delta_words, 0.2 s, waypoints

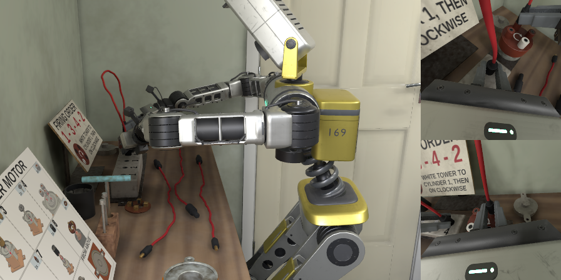R -296 426 1550, -87 37 -32, -34 -1 94, 15. L -268 467 1411, -47 58 66, 82 0 58, 21. Base. Camera 1351, 0 29 96, 100 0 0

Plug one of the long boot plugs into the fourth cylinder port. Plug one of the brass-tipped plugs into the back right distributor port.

R down 2 tipaway 0 open 14 L down 3 tipaway 0 open 15 B500500500
